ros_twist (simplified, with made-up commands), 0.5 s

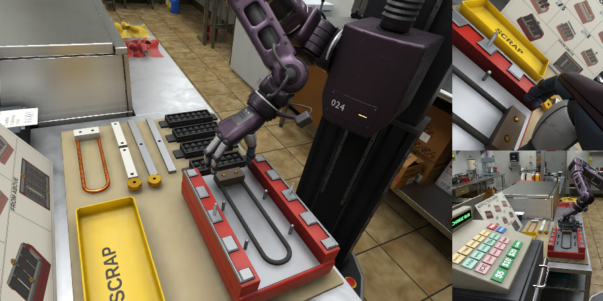R 421 -87 98, 2 -1 -100, 93 -36 2, 68, tips 12 -1 104, 20 79 105, 5 80 105, -8 34 55, -18 33 50. Base. Camera 797 207 484, -62 -51 -60, -70 71 11

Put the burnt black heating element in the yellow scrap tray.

twist: {linear: {x: 0.002, y: -0.001, z: -0.017}, angular: {x: 0.00, y: 0.00, z: 0.00}}
gripper: {position: 0.068}
thumb: {thumb_x: 0.000, thumb_y: 0.000, thumb_z: 0.000}
index: {index_x: 0.000, index_y: 0.000, index_z: 0.000}
middle: {middle_x: 0.000, middle_y: 0.000, middle_z: 0.000}
ring: {ring_x: 0.000, ring_y: 0.000, ring_z: 0.000}
little: {little_x: 0.000, little_y: 0.000, little_z: 0.000}
cmd_vel: {linear: {x: 0.000, y: 0.000}, angular: {z: 0.000}}
